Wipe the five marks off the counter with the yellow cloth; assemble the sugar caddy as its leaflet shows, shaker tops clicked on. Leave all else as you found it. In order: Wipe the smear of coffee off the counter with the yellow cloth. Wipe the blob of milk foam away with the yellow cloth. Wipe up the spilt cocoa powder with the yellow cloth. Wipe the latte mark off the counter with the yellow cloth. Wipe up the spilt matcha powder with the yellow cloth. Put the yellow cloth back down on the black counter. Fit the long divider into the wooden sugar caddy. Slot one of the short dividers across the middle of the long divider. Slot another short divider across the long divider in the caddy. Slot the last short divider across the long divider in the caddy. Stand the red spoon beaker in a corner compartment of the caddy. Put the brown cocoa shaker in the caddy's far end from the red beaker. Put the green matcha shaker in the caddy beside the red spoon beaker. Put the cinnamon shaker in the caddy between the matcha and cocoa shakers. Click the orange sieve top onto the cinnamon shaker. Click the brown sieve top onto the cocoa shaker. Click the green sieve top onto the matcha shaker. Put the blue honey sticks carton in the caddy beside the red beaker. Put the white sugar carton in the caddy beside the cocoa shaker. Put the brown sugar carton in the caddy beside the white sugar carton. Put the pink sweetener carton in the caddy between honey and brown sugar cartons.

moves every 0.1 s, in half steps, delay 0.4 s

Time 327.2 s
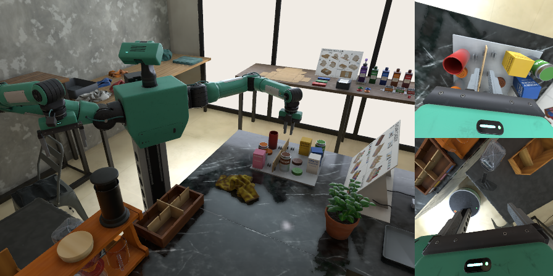C529 R371628465500600500413500450110e293594510 L602686590500600500587500452022e563639673

L498544501500500498500
L498562501
L498566501
L500558502
L498544501
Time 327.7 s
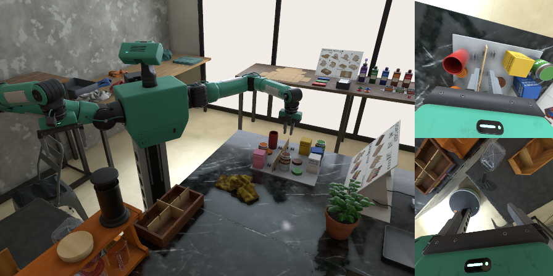C529 R371628465500600500413500450110e293594510 L602688589500600500587500452022e563639673

L498522500
hold
hold
L500498502500500500478
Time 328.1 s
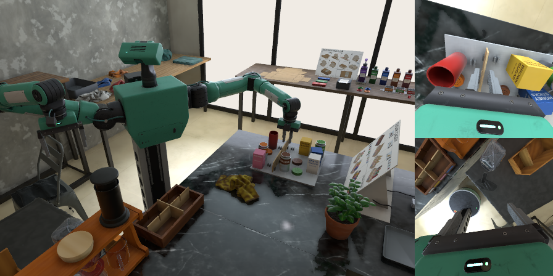C529 R371628465500600500413500450110e293594510 L602701590500600500587500451022e562639673

hold
L498498501
hold
hold
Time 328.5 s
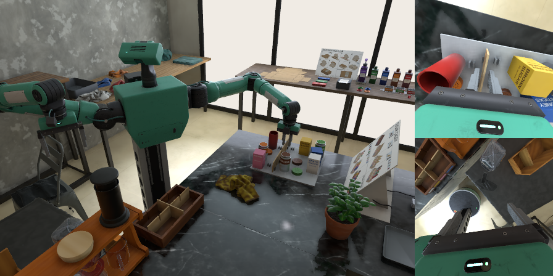C529 R371628465500600500413500450110e293594510 L602704589500600500587500451022e563639673

hold
L500470502
L498438501
L496408501e498506501
L491396496498502500500e503508495
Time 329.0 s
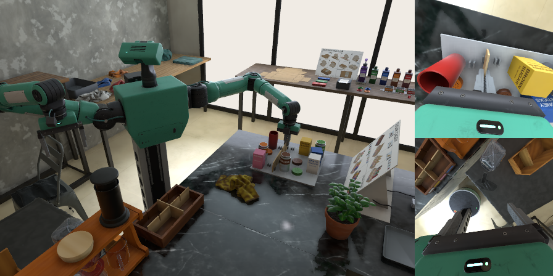C529 R371628465500600500413500450110e293594510 L602704590500600500587500451003e563639673

L467410473500510500500
L441440448502518500500
L422464432502524500500
L415476426500526500500
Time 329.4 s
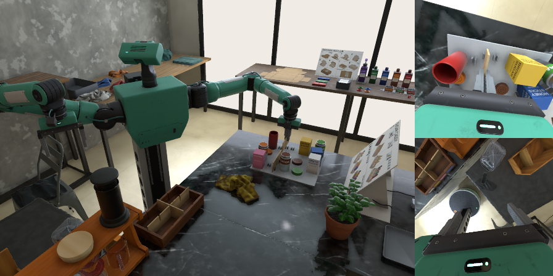C529 R371628465500600500413500450110e293594510 L602693590500600500587500451003e562639673

L411482425500526500500
L411488425500526500500
L411494425500526502500
L414500423500526502500
